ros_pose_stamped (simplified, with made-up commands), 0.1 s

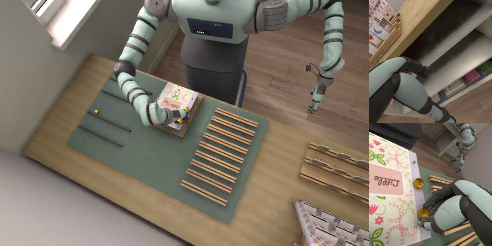R 522 -40 853, 0 -1 -100, -59 81 -1, 14, tips 12 25 105, 18 53 105, 4 51 106. L 247 505 720, -1 0 -100, -100 0 1, 81, tips 13 10 103, 18 -89 104, 3 -90 105. Base. Camera 885 182 1832, -34 -19 -92, -26 96 -10
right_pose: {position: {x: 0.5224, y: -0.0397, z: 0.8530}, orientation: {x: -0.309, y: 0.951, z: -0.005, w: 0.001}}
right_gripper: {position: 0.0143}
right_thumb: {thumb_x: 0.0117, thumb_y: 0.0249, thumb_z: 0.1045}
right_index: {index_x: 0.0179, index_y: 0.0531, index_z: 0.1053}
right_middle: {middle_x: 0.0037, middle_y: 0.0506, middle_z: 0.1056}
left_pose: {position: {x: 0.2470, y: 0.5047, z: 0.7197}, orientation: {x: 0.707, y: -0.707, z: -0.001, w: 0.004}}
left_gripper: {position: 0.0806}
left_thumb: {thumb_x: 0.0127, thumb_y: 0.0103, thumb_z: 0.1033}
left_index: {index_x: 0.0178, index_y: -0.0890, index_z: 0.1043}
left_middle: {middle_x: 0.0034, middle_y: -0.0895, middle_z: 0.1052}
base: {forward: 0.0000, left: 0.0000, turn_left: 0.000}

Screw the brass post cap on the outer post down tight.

right_pose: {position: {x: 0.5212, y: -0.0405, z: 0.8533}, orientation: {x: -0.091, y: 0.996, z: 0.001, w: 0.001}}
right_gripper: {position: 0.0004}
right_thumb: {thumb_x: 0.0160, thumb_y: 0.0408, thumb_z: 0.0995}
right_index: {index_x: 0.0177, index_y: 0.0450, index_z: 0.1031}
right_middle: {middle_x: 0.0040, middle_y: 0.0469, middle_z: 0.1040}
left_pose: {position: {x: 0.2469, y: 0.5048, z: 0.7198}, orientation: {x: 0.707, y: -0.707, z: -0.001, w: 0.004}}
base: {forward: -0.0001, left: -0.0001, turn_left: 0.000}
